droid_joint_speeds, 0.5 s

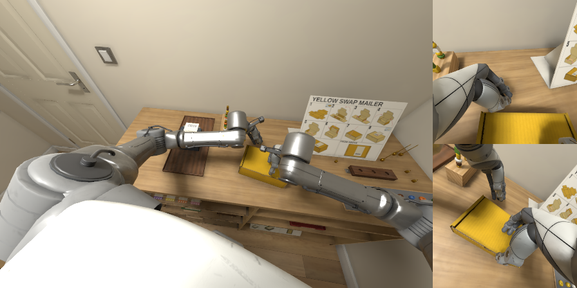R joints 51 37 -71 128 36 -96 87, 503 -42 113, -22 -1 -98, 97 9 -22, 54, tips 13 18 134, 25 87 135, 6 89 135, -11 86 131. L joints 38 36 -56 108 28 -66 108, 640 42 86, -2 -63 -77, -90 -33 29, 0, tips 18 -45 133, 26 -56 135, 6 -56 135, -11 -56 131. Torso joints 835. Base. Head 26 52. Camera 124 34 666, 55 27 -79, 44 -90 0

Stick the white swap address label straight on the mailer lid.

[0.09, 0.36, 0.22, -0.07, 0.47, 0.49, -0.80, 0.83, 0.005, 0.026, 0.000, 0.000, -0.035, 0.000, 0.000, -0.033, 0.000, 0.000, -0.037, 0.000, 0.37, 0.26, 0.12, 0.15, 0.94, -0.47, -0.27, 1.00, 0.000, 0.000, 0.000, 0.000, 0.000, 0.000, 0.000, 0.000, 0.000, 0.000, 0.000, 0.000, 0.000, 0.000, 0.000, 0.000, 0.00, 0.00]
